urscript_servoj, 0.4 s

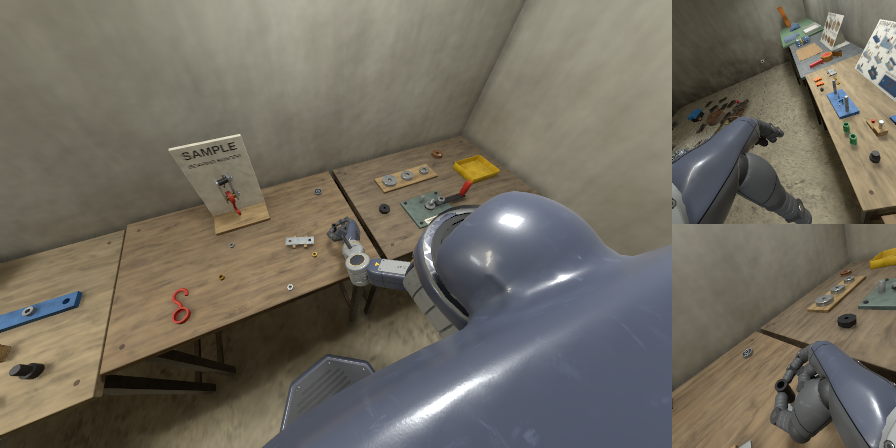R joints 99 41 -136 97 -48 -54 171, 477 -316 870, 83 21 -51, 27 -96 3, 6, tips 18 32 107, 18 60 108, 7 45 63, -10 43 56, -22 42 51. L joints 99 103 -65 119 68 -107 107, 341 479 1214, 25 8 -97, -3 -100 -9, 96, tips 15 12 123, 21 -106 124, 4 -106 125, -13 -107 122, -28 -104 102. Torso joints 654. Base. Head -36 53. Camera 92 -44 1507, 49 -36 -80, -59 -81 0
servoj([1.7343, 0.7200, -2.3753, 1.6879, -0.8378, -0.9392, 2.9824]) # right
rq_move(240) # right
set_thumb([0.018, 0.032, 0.107]) # right
set_index([0.018, 0.060, 0.108]) # right
set_middle([0.007, 0.045, 0.063]) # right
set_ring([-0.010, 0.043, 0.056]) # right
set_little([-0.022, 0.042, 0.051]) # right
servoj([1.7208, 1.7965, -1.1291, 2.0830, 1.1948, -1.8609, 1.8603]) # left
rq_move(0) # left
set_thumb([0.015, 0.012, 0.123]) # left
set_index([0.021, -0.106, 0.124]) # left
set_middle([0.004, -0.106, 0.125]) # left
set_ring([-0.013, -0.107, 0.122]) # left
set_little([-0.028, -0.104, 0.102]) # left
set_torso([0.654])
set_base([0.000, 0.000, 0.0000])
set_head([-0.6345, 0.9197])

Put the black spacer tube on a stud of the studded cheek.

servoj([1.7765, 0.6584, -2.3850, 1.6083, -0.9160, -0.8837, 3.0124]) # right
rq_move(255) # right
set_thumb([0.018, 0.034, 0.105]) # right
set_index([0.019, 0.054, 0.105]) # right
set_middle([0.007, 0.044, 0.063]) # right
set_little([-0.021, 0.041, 0.051]) # right
set_base([0.000, 0.000, -0.0001])
